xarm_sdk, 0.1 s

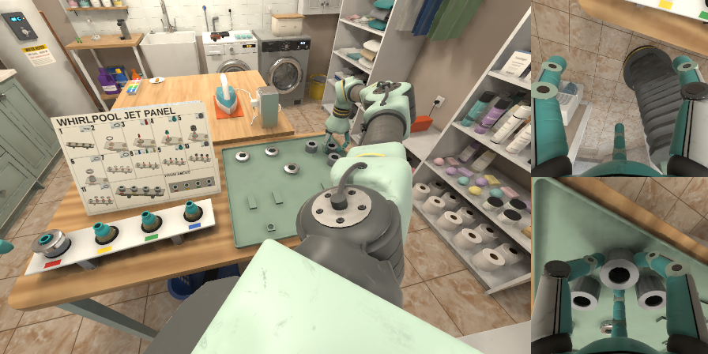R 188 -817 29, 0 0 -100, -65 76 0, 45, tips 0 -31 146, 27 15 146, -27 15 146. L 483 88 261, 0 0 -100, 0 -100 0, 142, tips 0 82 147, 71 -41 147, -71 -41 147. Base. Head -59 45. Camera 66 -73 558, 36 -61 -71, -86 -51 0
right.set_servo_cartesian([187.8, -817.3, 28.8, 179.9, 0.3, -139.2])
right.set_gripper_position(272)
right.move_thumb(0.0, -31.0, 146.0)
right.move_index(26.9, 15.0, 146.1)
right.move_middle(-26.6, 14.8, 146.0)
left.set_servo_cartesian([483.1, 87.8, 261.2, -179.9, 0.1, 0.1])
left.set_gripper_position(850)
left.move_thumb(0.0, 82.0, 146.6)
left.move_index(71.1, -41.0, 146.5)
left.move_middle(-71.1, -41.0, 146.5)
base.move(0.0, 0.0, 0.0)
head.move(-59.2, 45.0)

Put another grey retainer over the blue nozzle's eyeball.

right.set_servo_cartesian([187.8, -817.2, 33.8, 179.8, 0.3, -138.2])
right.set_gripper_position(178)
right.move_thumb(0.0, -17.7, 141.7)
right.move_index(8.7, 5.5, 139.3)
right.move_middle(-8.1, 5.3, 139.3)
left.set_servo_cartesian([483.0, 87.9, 261.3, -179.9, 0.1, 0.1])
base.move(0.0, -0.1, 0.0)
